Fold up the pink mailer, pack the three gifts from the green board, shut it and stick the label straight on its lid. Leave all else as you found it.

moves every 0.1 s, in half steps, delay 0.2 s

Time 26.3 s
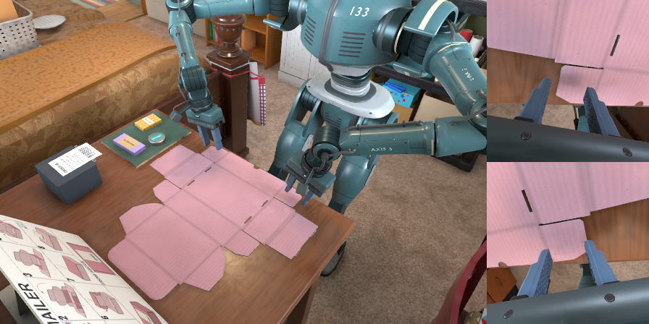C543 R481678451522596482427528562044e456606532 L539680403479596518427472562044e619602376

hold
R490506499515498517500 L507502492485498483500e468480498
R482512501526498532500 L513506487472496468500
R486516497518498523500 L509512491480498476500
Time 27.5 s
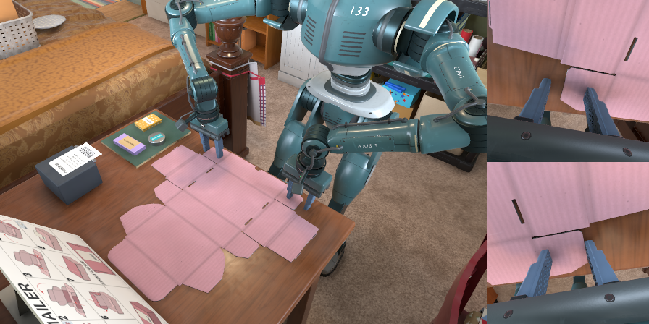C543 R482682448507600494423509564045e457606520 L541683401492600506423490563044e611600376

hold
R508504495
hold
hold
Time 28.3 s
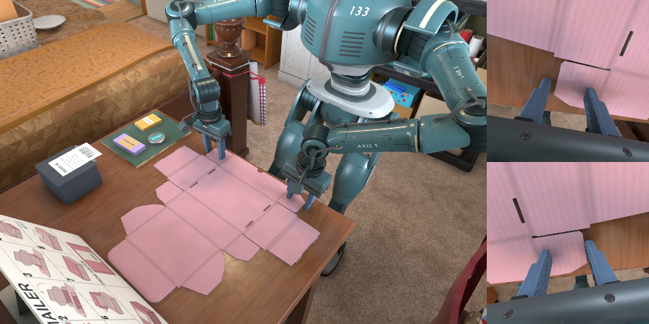C543 R483682447507600494424509564045e457607519 L541683401492600506423490563044e611600376

R504502500 L484502501
R506502496 L490504505
R508500495 L489502507
R508492495 L489492507
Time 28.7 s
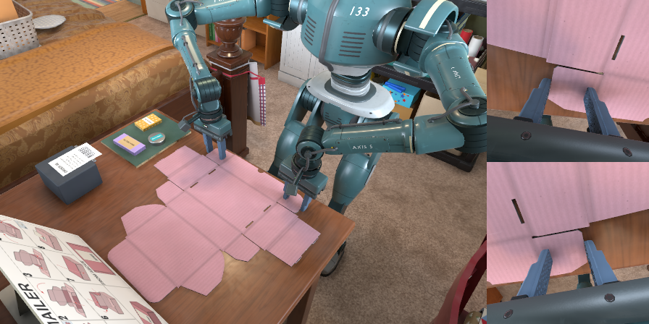C543 R484682447507600493425510566044e457607519 L538683400494600506425491565045e609600377

R509482493498500496500 L487482507
R513472491 L487472511
R515468487 L485468515
R521464483 L479464519
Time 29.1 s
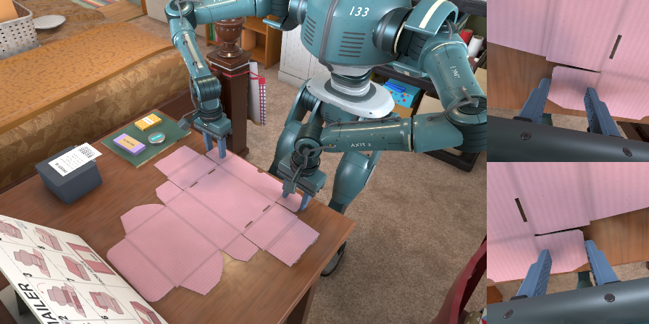C543 R484680447507600494426509566046e457606519 L538681400494600505425492565046e608600377

R524466480e501484484 L478466521
R509480493e498484500 L491478509
R491498509e497498520 L511498493e522494496
R481514519493500491500e495510542 L521514481507500509500
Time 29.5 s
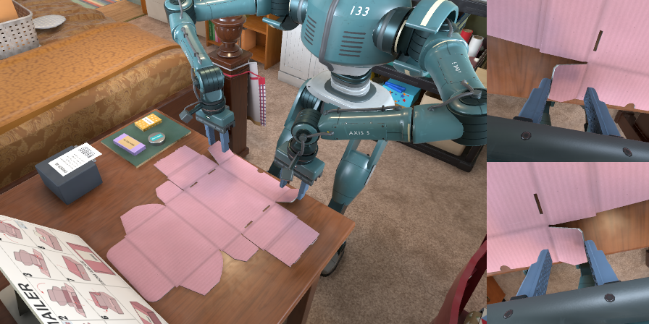C543 R486672445507600494426509566045e457603517 L535673402494600505425492566045e607596377

R478526521489500487500 L521524481513500515500
R489534511483500481500 L513534491519500521500
R498532502480500476500 L502532498520500524500
R500520498485500483500 L498520500513500515500
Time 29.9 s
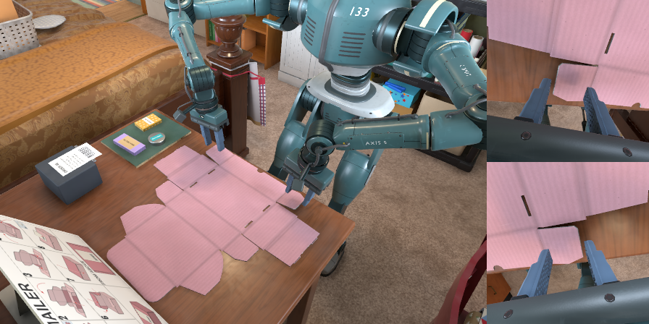C543 R483676449514598488427519565044e456604524 L539677399486598513426481565044e615598376

R500506500
hold
hold
R511500491500502502500 L489500507
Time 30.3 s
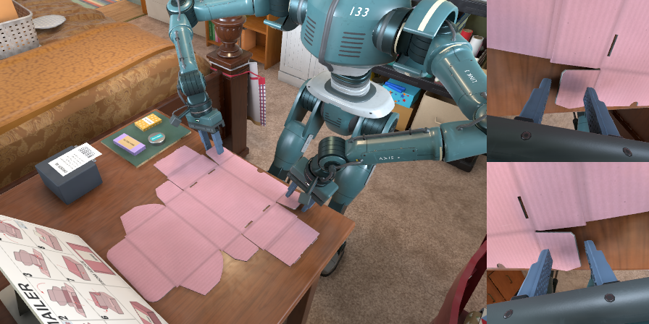C543 R483680448524595479429532563044e456608531 L539681399477595521429469563044e621603376

R519498483 L479498517500502500500
R519480483 L479480517
R519460481 L481460517
R528454474493500491500 L472454526507500509500
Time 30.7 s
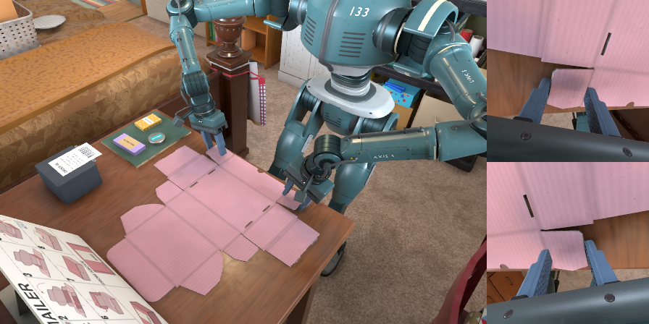C543 R485679447522595480429530564045e456608529 L537680401478595520429470563045e619603376

R532460470487500483500 L468458528513500515500e500494500
R534468468481500479500 L466466532519500521500e506500500
R536478469481500479500 L464476531518500523500
R536492467487500487500 L464492533513500515500
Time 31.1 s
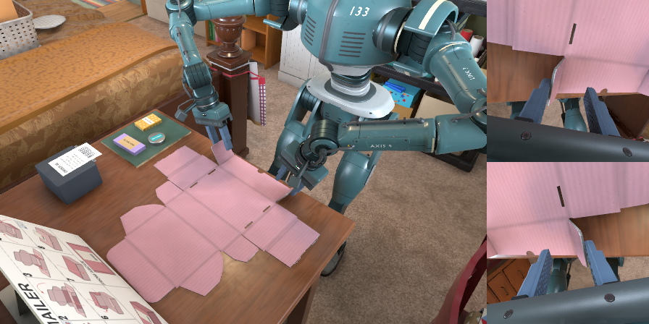C543 R491670441530592473432540561044e456606527 L531670406470592526432460561044e618600376

R538506467 L464506533
R534522468e505508460 L466520532
R528532474 L470530526
R521536481 L477536518
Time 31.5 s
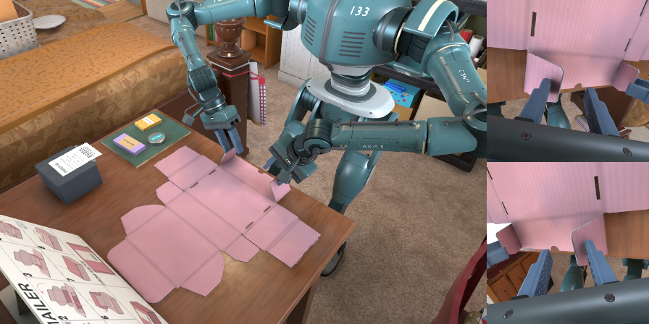C543 R499669434537587466435550558044e457609524 L523670413463586533436450558044e615603376

R515536487 L485536513
R509528493 L491528507
R504518496 L498518504
L500510500
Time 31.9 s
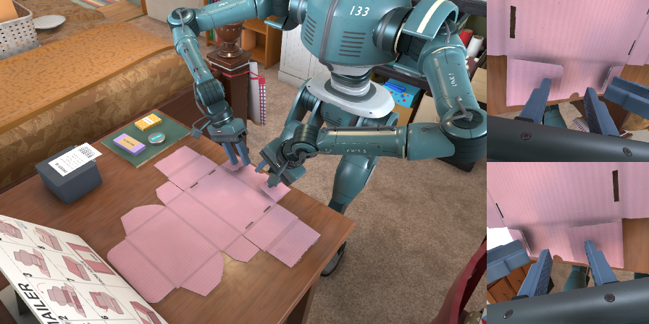C543 R503676430537587467435550558044e458612518 L518677417463587533436450558044e608607378

R500504500502500500500 L500504498498500498500
R489476507509500509500 L507478488491500489500
R471446512519500519500 L514446473483500481500e482444497
R442434500522500526500 L508434444478500476500
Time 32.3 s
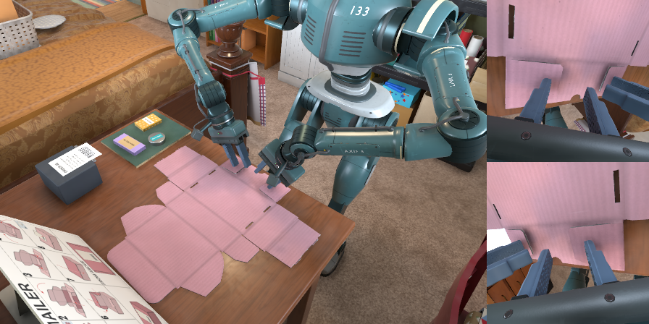C543 R503676430536588468435548559044e459613517 L519677417464588532435452559044e607607378

R417444484522500526500 L496444417478500474500
R394470468519500521500e507460458 L480470392482500477500
R385496460515500515500 L471496380485500483500
R383520453511500511500 L467520377489500489500e451508513
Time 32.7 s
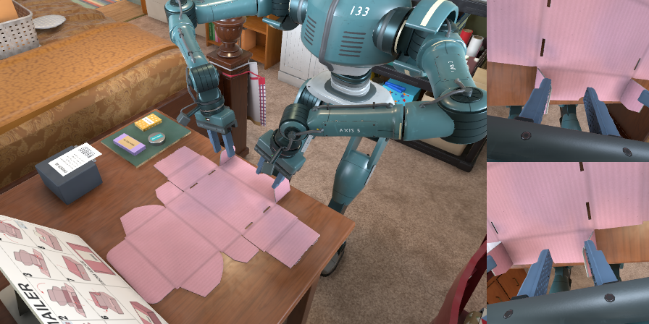C543 R489664429519597482428526565044e458603511 L519665403480597517428474564044e602596378

R385534452507500509500 L465536379493500491500
R397542456505500508500 L468542391492500493500
R411542459506500506500 L471542406494500496500
R434546469504500506500 L477546430494500496500
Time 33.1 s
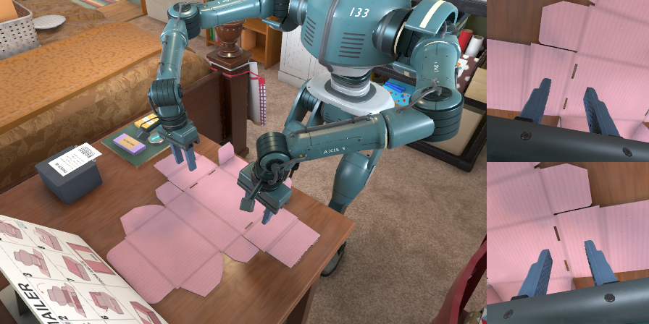C543 R463669419511599491427515567044e462602500 L511669376489599510426485566044e591597381

R461554481 L487554461
R483550491 L493550483
R498534494 L494536496
R507516492 L492518503
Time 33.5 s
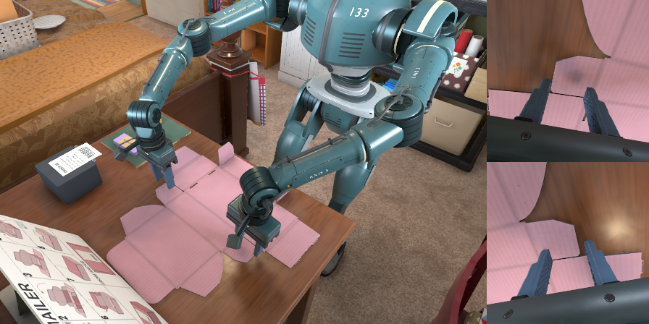C543 R450679413508599493426511567044e470609487 L507680363492599508426489566044e579606387

R509506493 L491506507
R511506491 L489506509
R513506489 L487506511
R511500491e505492492 L489500509e494492504
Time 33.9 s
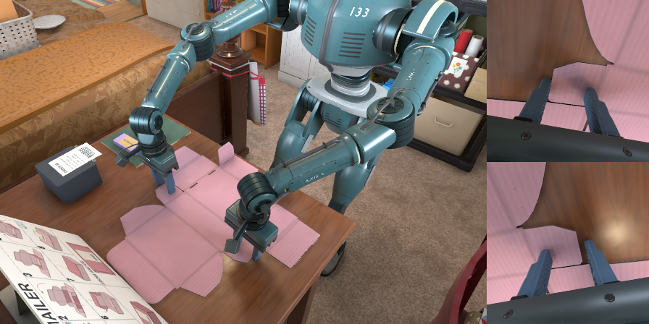C543 R451682412507600493427510567045e472611485 L506682364492600506425490566045e577609389

R511490493 L491490509
R513478491 L491478511502502502500
R515470489 L489470513
R519466483 L483466519
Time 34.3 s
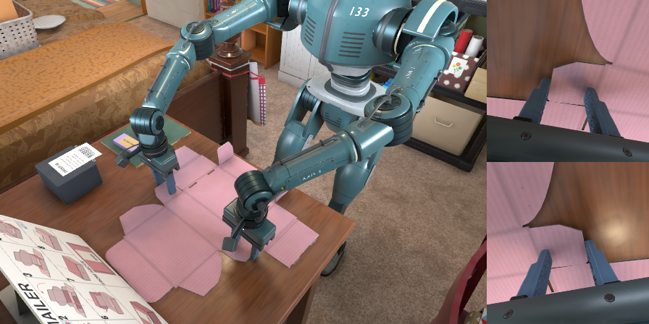C543 R452681412507600494427509567045e472610484 L505681364493600506425491566045e576607389

R524464480 L476464522
R517472487 L485472515
R500490502 L502490500
R483510515496500494500 L517510485506500506500
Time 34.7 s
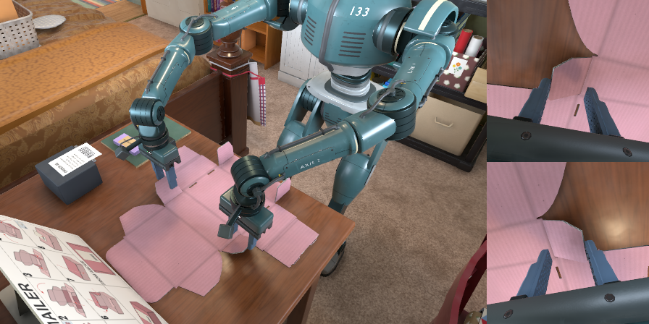C543 R454673410506600494426509567045e472606484 L503673366493600506426491566045e576603389

R478522521491500489500 L524522480509500511500
R485532515485500483500 L517532487515500517500
R496536506480500476500 L504534496520500524500
R500526500483500481500 L500526498517500519500
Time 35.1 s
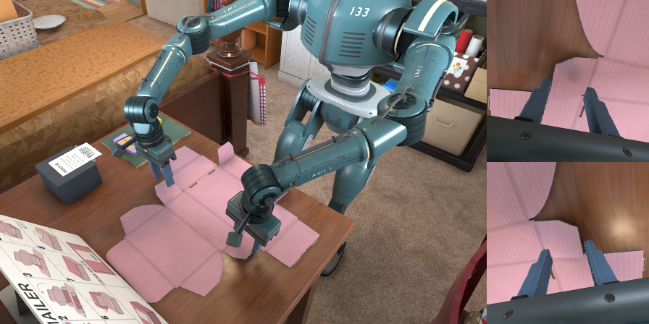C543 R451675413513599489427517566044e470607487 L507676363487599511427483566044e580604386

R500510500491500491500 L500512498507500509500
L500502500
hold
hold
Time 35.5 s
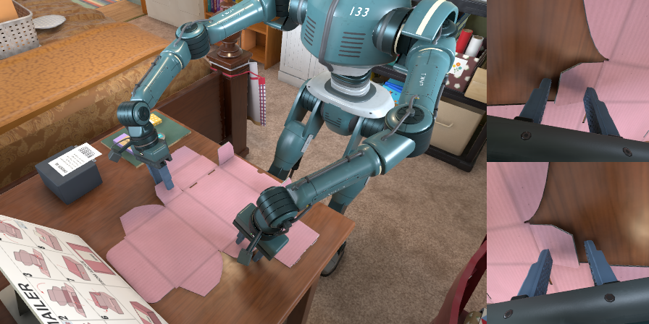C543 R450680413523595479430531564044e468613491 L507681363477595520429469564044e585610385

hold
R509500487 L488498505
R516498475 L477494510
R518480477502500500500 L479478513
R520460479500500500500 L481460517502500502500
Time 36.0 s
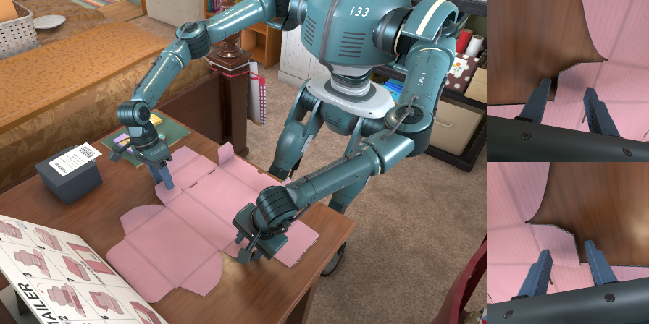C543 R451680412523595479430531564044e469613491 L506680363477595520429469564044e584610386

R530454472492500493500 L472454526507502509500e496478498
R532460470487500485500 L468458528513500515500
R532468470481500479500 L466466532519500519500
R536476469479500478500 L466478532521500522500
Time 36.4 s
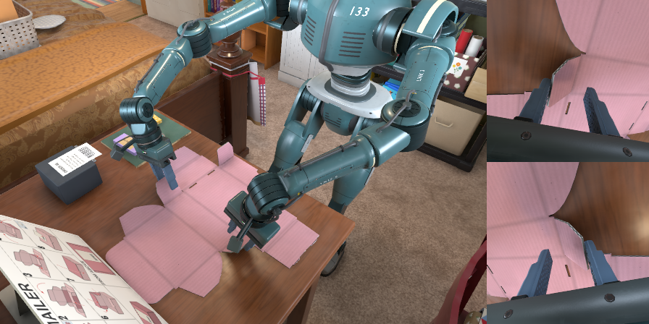C543 R455673407524594478430533564044e470610488 L501673367475594522430467563044e582607386

R536492467487500487500 L464494533513500513500
R539508465e518504477 L462508533
R536522469e520502471 L464520531
R528530474e524510474 L470530526
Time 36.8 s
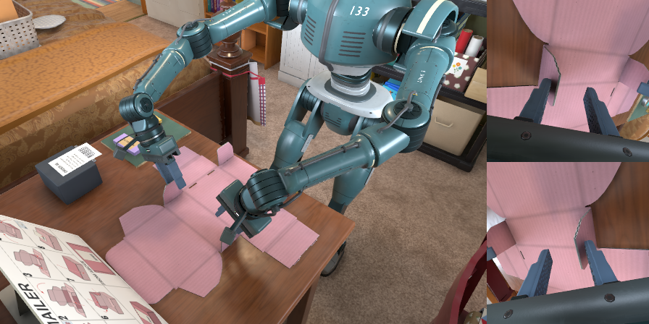C543 R463668400536587467435549558044e470612488 L494668374463587533435450558044e581609387

R521534481 L478536521
R515536487 L487536513
R509528493 L493528508
R504518496 L496518504
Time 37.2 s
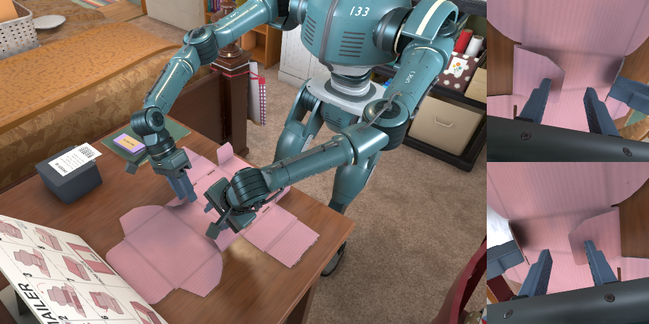C543 R470674394537587467436550558044e475614482 L487674380463587533436450558044e574612392

R502512498 L498510502
R500508500 L500504500500500500500
R496490504506500504500 L506480494493500491500
R489470509511500511500 L519450487485500481500
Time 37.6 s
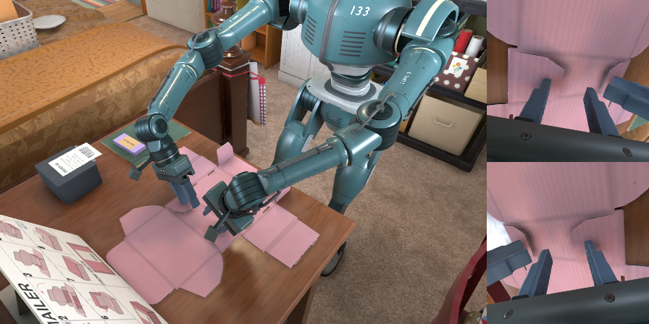C543 R470677393536587467435549558044e478615480 L486677381463587533435451558044e573614393

R491452517511500513500 L541430485478500476500e524430470
R500450524507500511460 L565434487476500474500e541422463
R522466532498500498460 L589456488480500476500
R545484537489500485460 L605478489483500481500
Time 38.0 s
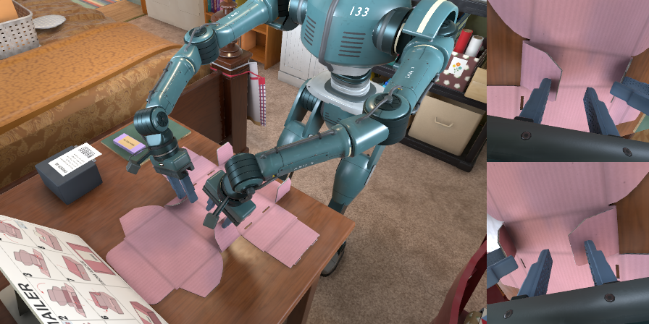C543 R469671395531591472433541561044e475611482 L491668379474594523430465563044e576605389

R562502535485500481467 L611500486489500485500
R569512523483500481500e474522552 L612512482491500487500
R570526505487500485500e492526527 L606528472495502492500e582494478
R569534495491500489500e505534508 L595540463498502496500e575502485
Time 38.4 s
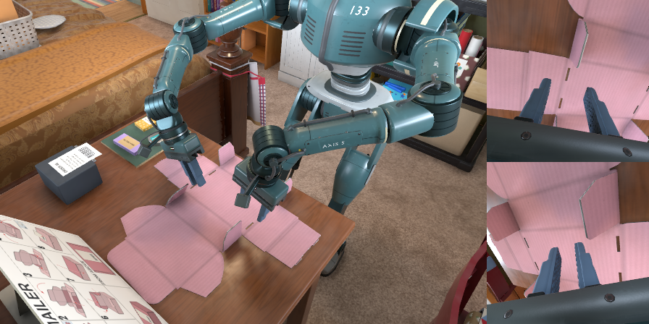C543 R478667403536587467436549559015e466611495 L513663376488599510426484566044e592595380

R565534493493500491500e508528501 L581546460
R553530494494500494500 L565542465500500498500
R530518496496500496500 L538526479
R510506499 L513508493
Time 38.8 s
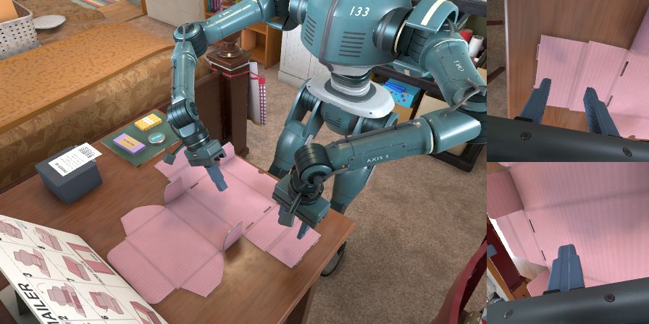C543 R491672403543581460440559555000e466617499 L532669369492599507426489567044e609595376

hold
hold
R509514493500498500500 L500514500
R515528485 L500528500
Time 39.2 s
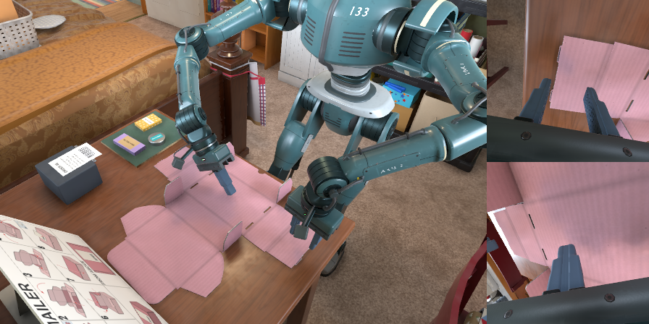C543 R497675402545579458442561553000e466619499 L539674366492599507426490567044e613597376

R513530489 L500534500
R506526496 L500530502
R500520498 L498526504
R502524498 L496522504
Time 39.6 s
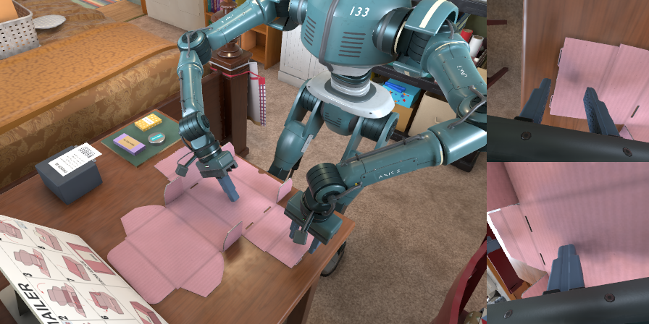C543 R499680400546579459441561553000e469621496 L539679365493599507426490567044e612599376

R502524498 L492514505
L490504505
L490502505
L492500503
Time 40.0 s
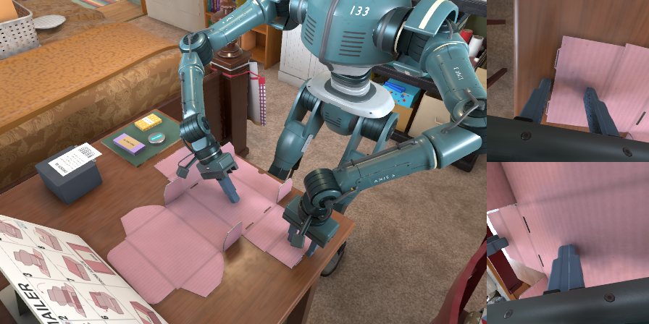C543 R499681400546578458441562552000e469622496 L538683367493600507426490567044e611601377

L492486503
L494474504
L498484498
L505504492
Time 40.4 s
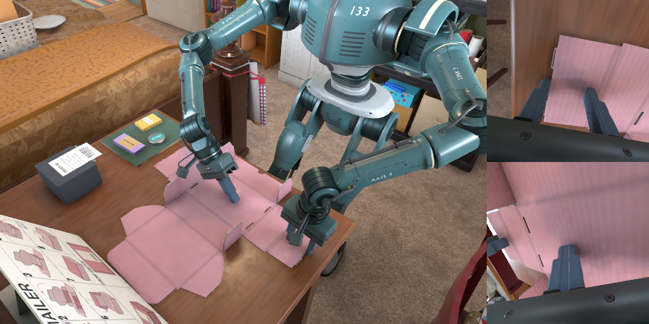C543 R499681400546578458442562552000e469622496 L538682367493600506426491567045e610601377

L505520492e502502500
L500526498
L492516503
L489504507
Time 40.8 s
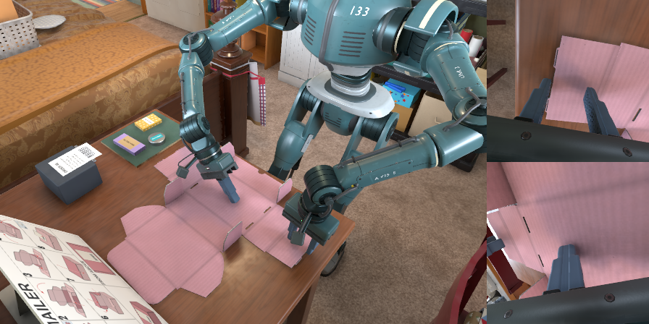C543 R499681400546578458442562552000e469622496 L538681367492599507426490567044e611600376

L489494507
L492484505
L492474505
L489468507
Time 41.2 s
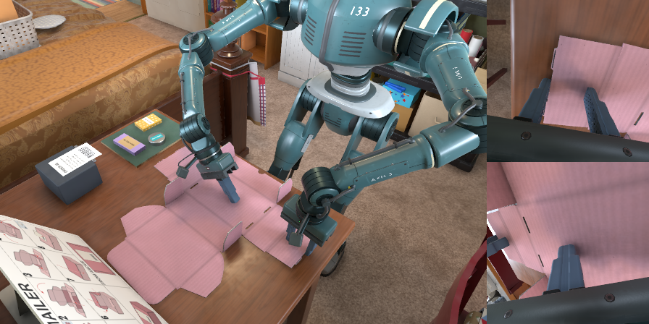C543 R499681400546578458442562552000e469622496 L537682367493600506426491567045e610601377

L483458511
L479452517
L472454520504500504500
L470460524506500506500e490480501
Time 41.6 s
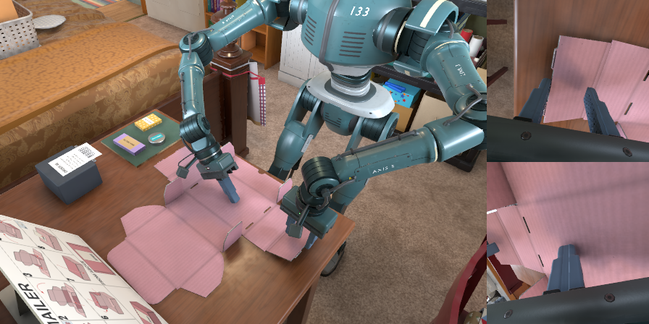C543 R499681400546578458441562552000e469622496 L536675368493600506426491567045e610598376

L466464528507500509500
L462466531513500515500
L458474533526500528500
L457482535533500536500
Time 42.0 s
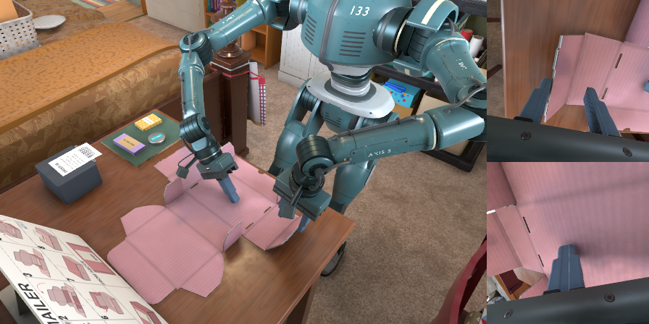C543 R499681400546578458442562552000e469622496 L532666372491599508426488566045e609594377

L455480537530500534500
L451478541522500526500
L447494544513500513500e474506502
L447514546
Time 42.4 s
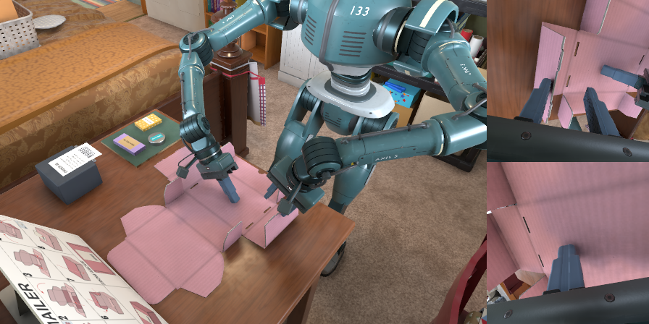C543 R499681400546578458442562552000e469622496 L522660381468590528433457560044e613598376

L460532533
L475546518
L490550505
L498542498
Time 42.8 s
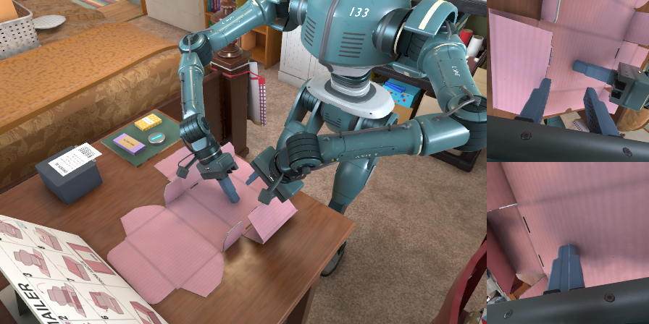C543 R499681400546578458442562552000e469623496 L512661391463587533435450558044e605601377

L502526496
L500504496
L502474494
R500518500 L504448494502500500460
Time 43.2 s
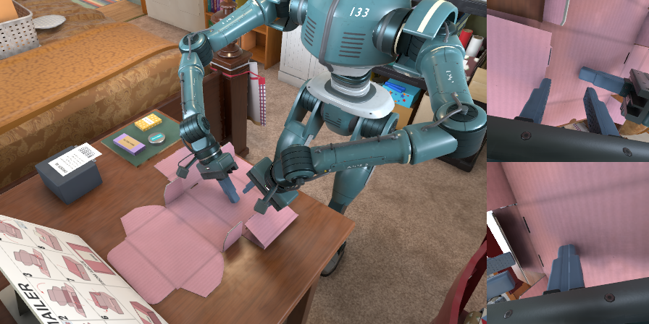C543 R499681400546578458442562552000e469623496 L510669392463587533435450558044e604605378

R485494513504500502500 L496444500504500502460
R464468529506500504540 L483456511506500506460e496484500
R440454550509500511540 L468478528507500509466e482496503
R427454565515500519540 L455498541507500511500e471510506
